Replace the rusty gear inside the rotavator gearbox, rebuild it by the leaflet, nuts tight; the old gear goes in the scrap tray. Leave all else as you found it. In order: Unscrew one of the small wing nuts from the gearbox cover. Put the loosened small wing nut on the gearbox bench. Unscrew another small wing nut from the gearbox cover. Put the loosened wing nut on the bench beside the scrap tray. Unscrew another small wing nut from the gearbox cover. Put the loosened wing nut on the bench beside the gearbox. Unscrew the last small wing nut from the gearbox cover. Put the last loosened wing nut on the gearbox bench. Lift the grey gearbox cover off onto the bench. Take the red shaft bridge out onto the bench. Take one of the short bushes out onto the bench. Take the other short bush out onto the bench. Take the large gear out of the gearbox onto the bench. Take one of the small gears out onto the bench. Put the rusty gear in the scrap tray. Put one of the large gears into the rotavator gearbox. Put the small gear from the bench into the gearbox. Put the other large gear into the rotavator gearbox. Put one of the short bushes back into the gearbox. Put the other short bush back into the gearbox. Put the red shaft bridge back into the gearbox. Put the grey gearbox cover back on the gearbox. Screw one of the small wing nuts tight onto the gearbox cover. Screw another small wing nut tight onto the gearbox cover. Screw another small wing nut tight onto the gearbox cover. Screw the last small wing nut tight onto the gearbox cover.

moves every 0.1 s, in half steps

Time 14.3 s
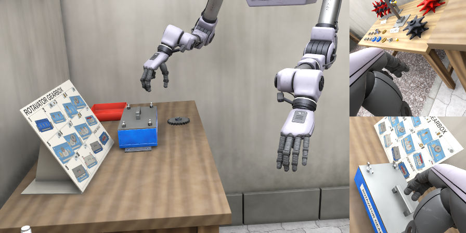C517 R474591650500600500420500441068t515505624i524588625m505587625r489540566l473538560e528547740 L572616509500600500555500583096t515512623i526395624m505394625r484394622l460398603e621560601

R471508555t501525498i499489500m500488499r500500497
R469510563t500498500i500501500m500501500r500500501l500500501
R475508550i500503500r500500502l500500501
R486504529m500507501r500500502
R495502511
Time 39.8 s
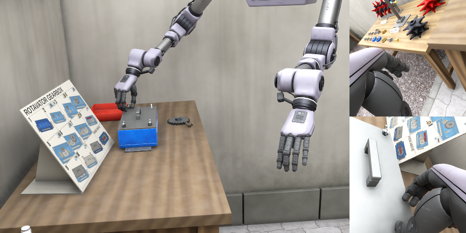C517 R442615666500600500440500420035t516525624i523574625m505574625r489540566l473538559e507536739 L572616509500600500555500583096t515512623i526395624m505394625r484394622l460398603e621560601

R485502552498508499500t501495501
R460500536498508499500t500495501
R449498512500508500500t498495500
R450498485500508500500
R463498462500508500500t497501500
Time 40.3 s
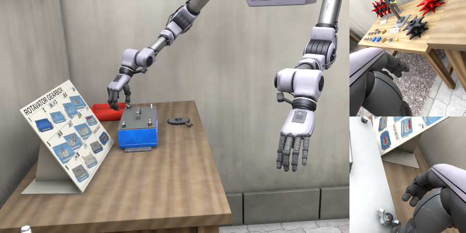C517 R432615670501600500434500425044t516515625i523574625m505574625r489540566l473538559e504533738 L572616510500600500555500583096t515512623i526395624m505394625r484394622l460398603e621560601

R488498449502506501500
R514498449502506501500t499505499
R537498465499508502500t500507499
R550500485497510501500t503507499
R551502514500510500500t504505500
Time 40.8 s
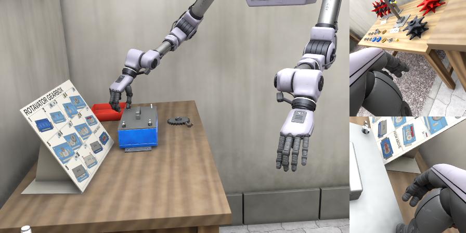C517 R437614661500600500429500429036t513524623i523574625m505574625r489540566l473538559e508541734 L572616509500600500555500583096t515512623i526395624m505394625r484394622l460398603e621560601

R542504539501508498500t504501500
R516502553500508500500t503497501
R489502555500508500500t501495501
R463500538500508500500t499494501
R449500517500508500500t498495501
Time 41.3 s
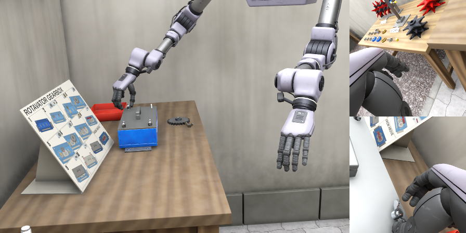C517 R436615673500600500424500435039t518520625i523574625m505574625r489540566l473538559e508534742 L573616509500600500555500583096t515512623i526395624m505394625r484394622l460398603e621560601

R450498489500508500500t497497500
R461498465500508500500t497500500
R485498450500508500500
R510498447500508500500t499504500
R534498462500508500500t501506499
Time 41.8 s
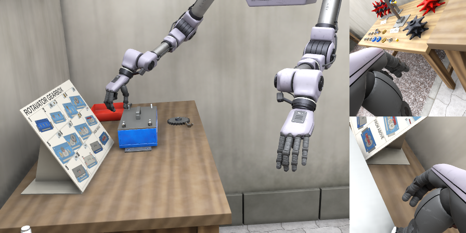C517 R431615664500600500420501441043t511516625i523574625m505574625r489540566l473538559e507542732 L572616510500600500555500583096t515512623i526395624m505394625r484394622l460398603e621560601

R551498480499508502500t503506499
R554502509500508500500t505504500
R544504535500508500500i500499500
R518502552500508500500t502497501
R491502554500508500500t500495500
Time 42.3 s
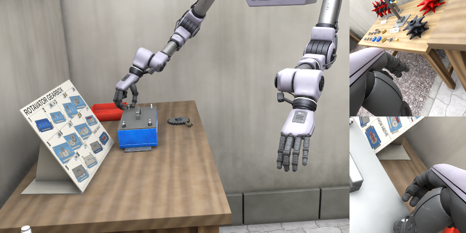C517 R440614669500600500416500446035t518524624i523574625m505574625r489540566l473538559e512539739 L573616509500600500555500583096t515512623i526395624m505394625r484394622l460398603e621560601

R467500536500508500500t499495500
R459500516500508500500t498495500
R482498505t497498500
R514500504
R535502494t499501500
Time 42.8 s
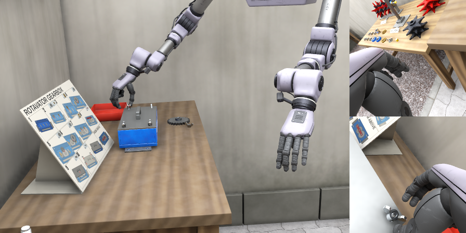C517 R437614673500600500413500450040t515519624i523573625m505574625r489540566l473538559e510536741 L572616510500600500555500583096t515512623i526395624m505394625r484394622l460398603e621560601

R536502481
R522500481
hold
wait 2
Rt500501500i500499500m500499500
Rt500505500i500496500m500496500
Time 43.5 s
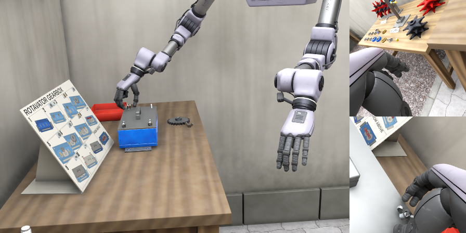C517 R441615671500600500413500450039t515520624i523573625m505574625r489540566l473538559e513538741 L572616509500600500555500583096t515512623i526395624m505394625r484394622l460398603e621560601

Rm500496500
Rt500504500i500496500m500496500
Rt500504500i500496500m500496500
Ri500496500m500496500
Rt500504500i500496500m500496500
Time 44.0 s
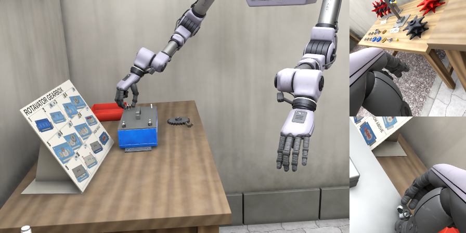C517 R441615671500600500413500450026t515526624i522567625m505567625r489540566l473538559e513538741 L572616509500600500555500583096t515512623i526395624m505394625r484394622l460398603e621560601

Rt500504500i500496500m500496500
Rt500504500i500496500m500496500
Rt500504500i500496500m500496500
Rt500504500i500496500m500496500
Rt500504500i500495500m500496500
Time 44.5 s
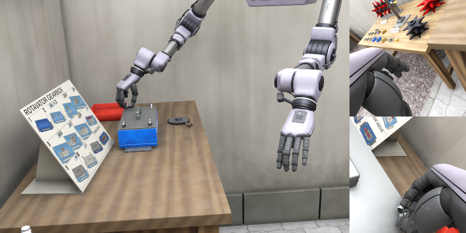C517 R441615671500600500413500450015t515531624i522561625m505562625r489540566l473538559e513538741 L572616509500600500555500583096t515512623i526395624m505394625r484394622l460398603e621560601

Rt500504500i500495500m500496500
Rt500499500i500495500m500495500
Ri500495500m500498500
Rt500502500i500499500
Rt501512497i500497499m500497499r500500499l500500499
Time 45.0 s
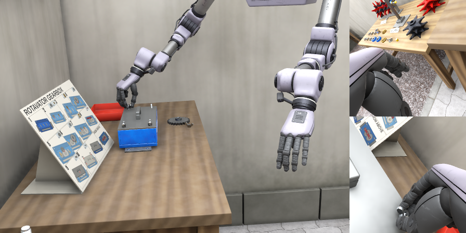C517 R440615670500600500413500450010t515531625i521555626m505558625r489540566l473538559e513538741 L572616509500600500555500583096t515512623i526395624m505394625r484394622l460398603e621560601

Rt501520494i500494497m500494497r500500497l500500497
R502500501500494500500t501517494
R502500501500466500500t501516495i499493497m500492496r500500497
R502500501500438500500r500500497l500500498
R499498502500436500500i499493497m500491496l500500498
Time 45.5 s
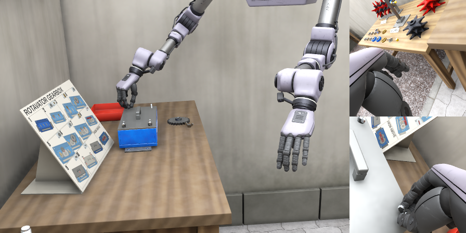C517 R441615671500600500427500431006t516536624i521555625m505558625r489540562l473538556e509533743 L572616509500600500555500583096t515512623i526395624m505394625r484394622l460398603e621560601

R500498500500448500500t501518494i499492497m500490496r500500497l500500498
R500498500500456500500t501520493i499491497m500489495r500501497l500501498
R499496502501460498500t501521492l500501498
R499486502501474498500i499491496r500501498l500501498
R500476500r500501498l500501498
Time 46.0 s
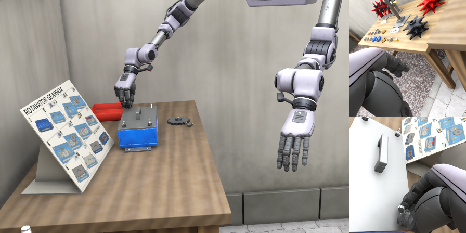C517 R441614671500600500457500410005t516536624i521555625m505558625r488541558l473539553e500524743 L573616509500600500555500583096t515512623i526395624m505394625r484394622l460398603e621560601

R500472500
R500476500
R501484498
R500494500
hold
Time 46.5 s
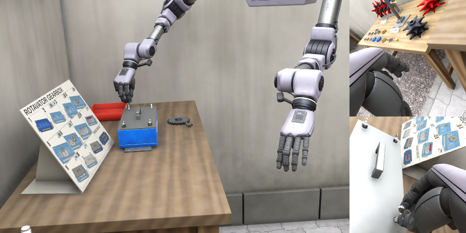C517 R441608671500600501459500409005t515536624i521554625m505558626r488542556l472539551e496517745 L572616509500600500555500583096t515512623i526395624m505394625r484394622l460398603e621560601

hold
R501500520500516500500t502519492i499492497m500488494r500501500l500501499
R501500539500532500500t502518494i499493498m500489495
R502500549500538500500t502517494m500490495
R502500544500538500500t501516494
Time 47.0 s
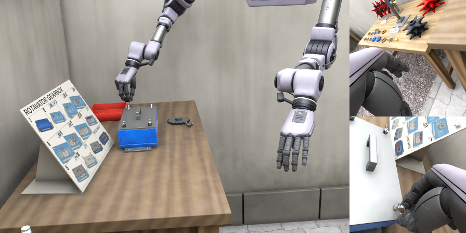C517 R441608676500600501446501416005t515536624i521555625m505558625r488543556l472540550e498513748 L572616510500600500555500583096t515512623i526395624m505394625r484394622l460398603e621560601

R502500544499538502500t501515494i500494497
R502502544497540501500t501515495
R503502543498548499500t501515495i500494498m500491496
R501500539500560500500t501514495
R500498536499576502500
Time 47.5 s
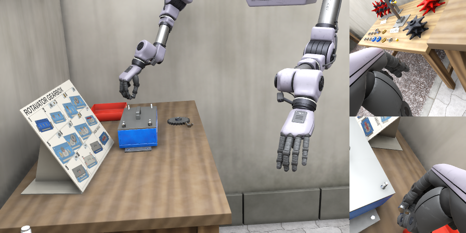C517 R442609689500600501415500448006t515535624i521555625m505558625r488543556l472540550e499508752 L572616509500600500555500583096t515512623i526395624m505394625r484394622l460398603e621560601

R500498536499588502500
R502500534500592500500
R503504535500594500500
R504510534500594500500
R504518534501594498500
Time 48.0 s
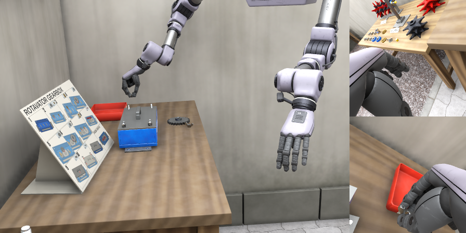C517 R442609698499600500402499520006t515535624i521554625m505558625r488543556l472540550e508522752 L572616509500600500555500583096t515512623i526395624m505394625r484394622l460398603e621560601

R506532535501582498500t501514496i500495498
R504548541501568498500
R503568550500562500500
R502586556500564500500
R503586543500550500500
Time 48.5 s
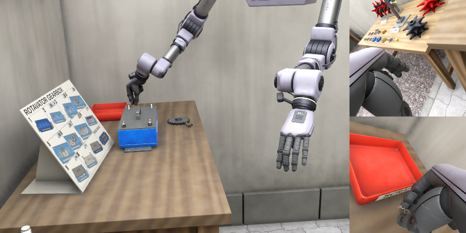C517 R443624711500600500442500582006t515535624i521555625m505558625r488543556l472540550e516542738 L572616510500600500555500583096t515512623i526395624m505394625r484394622l460398603e621560601

R504570524500530500500
R502552511500514500500
R501536503
R500518500
R500506500
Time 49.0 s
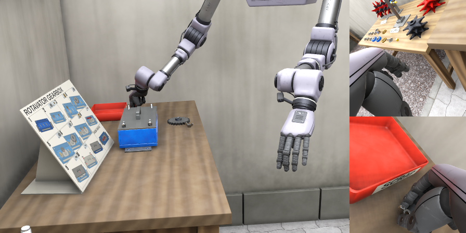C517 R443637714500600500454500589006t515535624i521555625m505558625r488543556l472540550e519550729 L572616509500600500555500583096t515512623i526395624m505394625r484394622l460398603e621560601

hold
hold
Rt501512496i500496498m500492496
Rt500505499i500498500m500497499
Rt500499500i500501500m500501500
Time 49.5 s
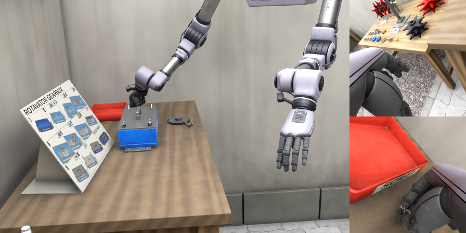C517 R443636715500600500454500589007t515535625i521555625m505558626r488543556l472540550e519550729 L572616509500600500555500583096t515512623i526395624m505394625r484394622l460398603e621560601

R500500500
Rt500499500
Rt500499500i500501500m500501500
Rt500497500i500502500m500502500
Rt500493500i501508500m500506500r500499502l500499502
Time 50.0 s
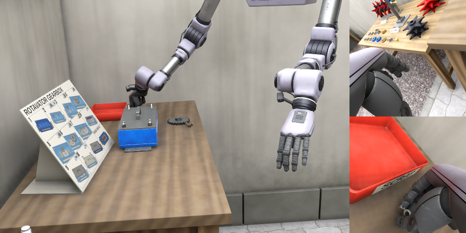C517 R443636715500600500454500589010t515533625i521557625m505560626r488543556l472540550e519550729 L572616509500600500555500583096t515512623i526395624m505394625r484394622l460398603e621560601

Rt500489500i501512500m500510499r500499505l501498505
Rt500486499i501512500m500510499r500499505l501498506
Rt500488499m500506500r500499506l500498505
Rt500496499r500499505l500499504
Rt500503500r500499504l500500503
